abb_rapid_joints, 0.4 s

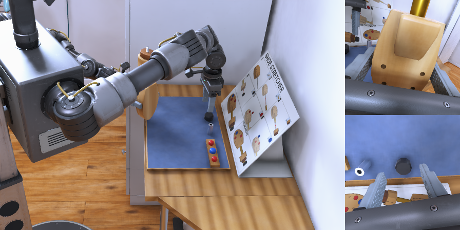R joints 103 -3 -132 52 -62 36 -8, 661 -110 92, -1 0 -100, 38 92 -1, 58. L joints 48 41 -84 117 5 2 -128, 454 -5 123, 26 -96 0, -96 -26 1, 87. Torso joints 706. Base. Camera -272 -1082 1057, 49 62 -61, 81 -58 6
T_ROB_R: MoveAbsJ [102.9,-3.3,-132.2,51.8,-62.1,36.0,-8.4], vmax, fine, tool0;
T_ROB_R: g_MoveTo 57.6;
T_ROB_L: MoveAbsJ [47.6,41.2,-84.4,117.2,5.3,2.1,-127.6], vmax, fine, tool0;
T_ROB_L: g_MoveTo 87.5;
Set_torso [705.6];
Set_base [0.0,0.0,0.0];

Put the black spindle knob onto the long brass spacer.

T_ROB_R: MoveAbsJ [99.7,-3.6,-129.9,46.4,-64.8,34.4,-11.5], vmax, fine, tool0;
T_ROB_L: MoveAbsJ [47.6,41.2,-84.3,117.3,5.4,2.1,-127.6], vmax, fine, tool0;
T_ROB_L: g_MoveTo 77.6;
